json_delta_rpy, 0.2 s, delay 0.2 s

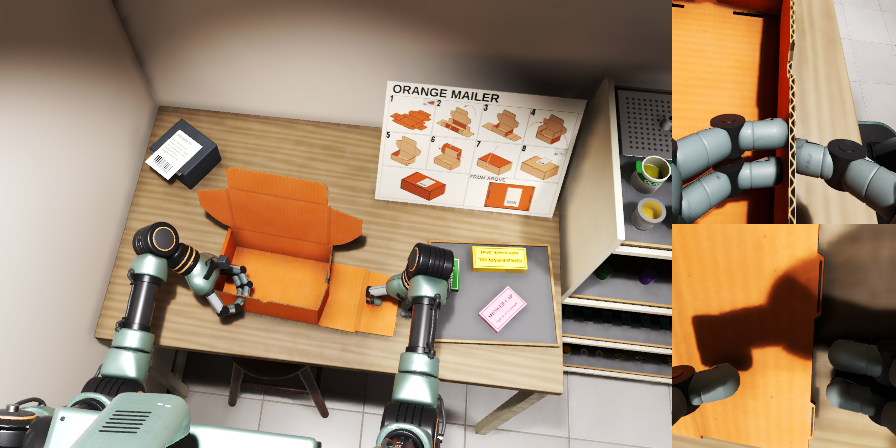R 494 -255 11, -10 25 -96, -6 -97 -25, 45, tips 0 -32 130, 12 31 130, -12 30 131. L 454 55 72, -21 -70 -68, -98 9 20, 0, tips 0 9 129, 12 -5 130, -12 -6 130. Base. Camera 41 -193 1398, 42 5 -91, 12 -99 0

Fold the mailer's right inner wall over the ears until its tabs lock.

{"right": {"position": {"x": -1.2, "y": 0.2, "z": 0.8}, "rotation": {"roll": 0.0, "pitch": 0.2, "yaw": 0.0}}, "left": {"position": {"x": 0.6, "y": 0.0, "z": 0.8}}}
